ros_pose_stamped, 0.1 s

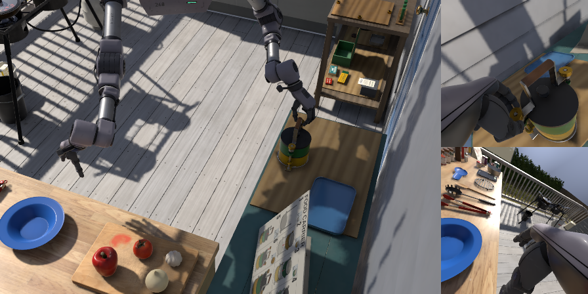R 576 -420 261, 13 -3 -99, -84 -53 -9, 96, tips 15 -12 123, 26 105 124, 5 106 125, -16 106 122, -40 102 103. L 342 472 150, 13 -11 -99, -65 -76 0, 23, tips 15 -29 124, 22 -67 125, 5 -66 125, -12 -43 56, -28 -40 51. Base. Camera 1771 -82 1500, -70 10 -71, 14 99 1
right_pose: {position: {x: 0.5763, y: -0.4196, z: 0.2607}, orientation: {x: -0.872, y: 0.485, z: -0.063, w: 0.017}}
right_gripper: {position: 0.0960}
right_thumb: {thumb_x: 0.0150, thumb_y: -0.0121, thumb_z: 0.1231}
right_index: {index_x: 0.0259, index_y: 0.1054, index_z: 0.1244}
right_middle: {middle_x: 0.0050, middle_y: 0.1063, middle_z: 0.1253}
right_ring: {ring_x: -0.0161, ring_y: 0.1062, ring_z: 0.1217}
right_little: {little_x: -0.0397, little_y: 0.1020, little_z: 0.1032}
left_pose: {position: {x: 0.3416, y: 0.4719, z: 0.1504}, orientation: {x: 0.935, y: -0.344, z: 0.081, w: 0.028}}
left_gripper: {position: 0.0230}
left_thumb: {thumb_x: 0.0153, thumb_y: -0.0286, thumb_z: 0.1239}
left_index: {index_x: 0.0223, index_y: -0.0673, index_z: 0.1252}
left_middle: {middle_x: 0.0050, middle_y: -0.0659, middle_z: 0.1247}
left_ring: {ring_x: -0.0117, ring_y: -0.0425, ring_z: 0.0560}
left_little: {little_x: -0.0278, little_y: -0.0404, little_z: 0.0506}
base: {forward: 0.0000, left: 0.0000, turn_left: 0.000}

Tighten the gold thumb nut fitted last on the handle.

right_pose: {position: {x: 0.5764, y: -0.4197, z: 0.2608}, orientation: {x: -0.872, y: 0.485, z: -0.063, w: 0.017}}
right_thumb: {thumb_x: 0.0150, thumb_y: -0.0120, thumb_z: 0.1231}
left_pose: {position: {x: 0.3415, y: 0.4718, z: 0.1501}, orientation: {x: 0.935, y: -0.344, z: 0.081, w: 0.028}}
left_gripper: {position: 0.0275}
left_thumb: {thumb_x: 0.0153, thumb_y: -0.0255, thumb_z: 0.1239}
left_index: {index_x: 0.0223, index_y: -0.0714, index_z: 0.1252}
left_middle: {middle_x: 0.0050, middle_y: -0.0701, middle_z: 0.1248}
left_ring: {ring_x: -0.0116, ring_y: -0.0426, ring_z: 0.0559}
left_little: {little_x: -0.0274, little_y: -0.0397, little_z: 0.0511}
